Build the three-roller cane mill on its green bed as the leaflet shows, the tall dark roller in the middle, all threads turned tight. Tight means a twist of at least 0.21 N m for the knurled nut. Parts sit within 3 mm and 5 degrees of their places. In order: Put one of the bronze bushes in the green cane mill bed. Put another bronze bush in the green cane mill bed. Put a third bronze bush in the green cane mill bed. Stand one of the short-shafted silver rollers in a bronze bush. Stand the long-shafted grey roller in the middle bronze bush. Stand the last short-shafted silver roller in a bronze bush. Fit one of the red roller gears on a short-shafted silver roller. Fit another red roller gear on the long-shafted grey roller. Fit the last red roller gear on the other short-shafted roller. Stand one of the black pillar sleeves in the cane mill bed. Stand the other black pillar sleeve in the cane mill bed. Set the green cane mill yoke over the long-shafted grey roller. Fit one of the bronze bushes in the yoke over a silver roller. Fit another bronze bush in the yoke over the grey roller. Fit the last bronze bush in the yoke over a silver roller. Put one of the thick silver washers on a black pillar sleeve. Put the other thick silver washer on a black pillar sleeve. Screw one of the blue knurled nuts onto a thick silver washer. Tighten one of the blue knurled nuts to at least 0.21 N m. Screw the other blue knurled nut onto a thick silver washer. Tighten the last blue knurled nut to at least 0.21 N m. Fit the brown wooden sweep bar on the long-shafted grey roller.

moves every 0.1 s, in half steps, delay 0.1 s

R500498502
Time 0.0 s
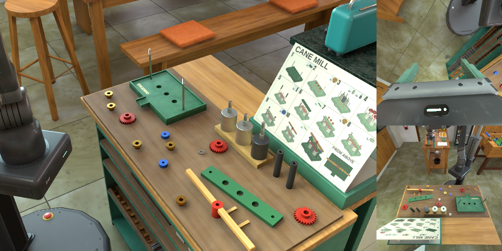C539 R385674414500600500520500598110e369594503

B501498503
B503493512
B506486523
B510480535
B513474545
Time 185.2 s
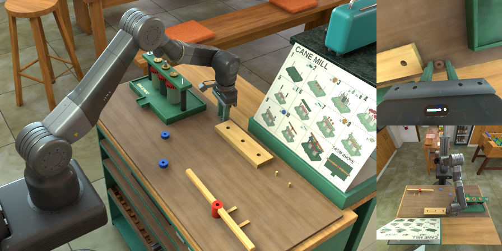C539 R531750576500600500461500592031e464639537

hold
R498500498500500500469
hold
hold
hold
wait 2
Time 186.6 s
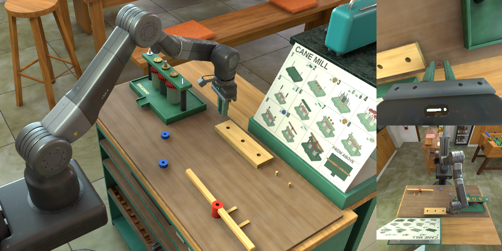C539 R529738576501600501459500591023e459631534

R453402506500492502500
R441406509500492502500
R433412508500492500500
R424416509500490500500
R420424511500492502500
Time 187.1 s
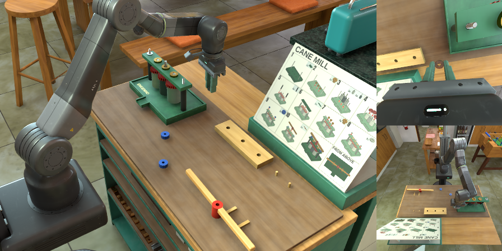C539 R515714579501600501452500588023e444616527

R414440512500492502500
R416460512500492500500
R437494509500494500500
R461520503
R484520500500498502500
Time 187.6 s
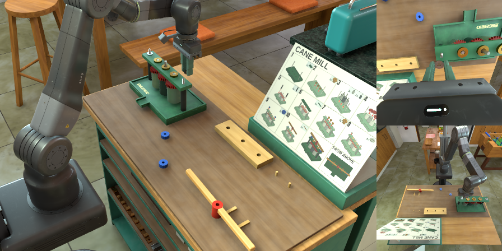C539 R495704582500600500446500584023e432609524

hold
R498498498
hold
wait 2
R500506498
R500512498
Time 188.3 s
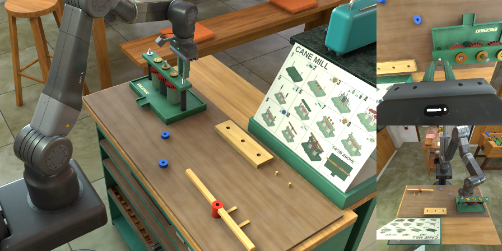C539 R494706582500600500446500584023e432609524

R500512498
R498508498
R498508498
R498508498
R498506498
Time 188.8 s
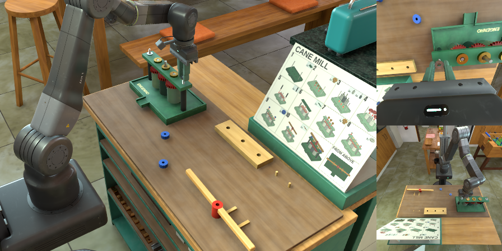C539 R494709582500600500446500584023e433610525

hold
hold
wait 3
R500498496
hold
hold
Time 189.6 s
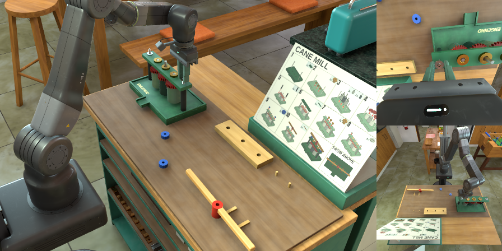C539 R494710582500600500446500584023e433610525

hold
R498514498
R498526498
R498524498
R500512498
hold
